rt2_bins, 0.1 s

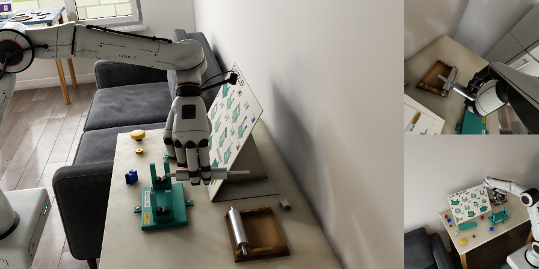R 654 -78 140, 1 0 -100, -17 -99 0, 23, tips 21 44 176, 33 87 178, 9 88 178, -14 61 79, -31 60 72. Base. Camera 596 -1030 730, 6 89 -45, 99 -11 -8

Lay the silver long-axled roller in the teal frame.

0 122 132 130 129 128 108 240 128 128 128 128 128 128 128 128 128 128 128 128 128 128 128 128 128 128
